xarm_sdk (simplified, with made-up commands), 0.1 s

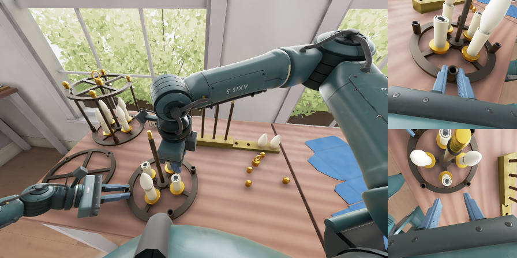R 358 -29 190, 14 -3 -99, 91 -39 14, 46. L 383 163 33, 16 -85 -50, -98 -18 0, 20. Base. Camera 112 -18 513, 74 -16 -66, -21 -98 0
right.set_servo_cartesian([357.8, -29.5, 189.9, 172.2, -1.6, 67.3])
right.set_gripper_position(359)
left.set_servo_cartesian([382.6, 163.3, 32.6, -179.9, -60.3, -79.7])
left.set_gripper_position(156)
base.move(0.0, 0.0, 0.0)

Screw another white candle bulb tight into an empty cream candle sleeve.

right.set_servo_cartesian([375.3, -82.1, 187.0, 172.4, -1.0, 67.8])
left.set_servo_cartesian([382.7, 163.2, 32.6, -179.9, -60.2, -79.6])
left.set_gripper_position(120)
base.move(0.1, 0.0, 0.0)
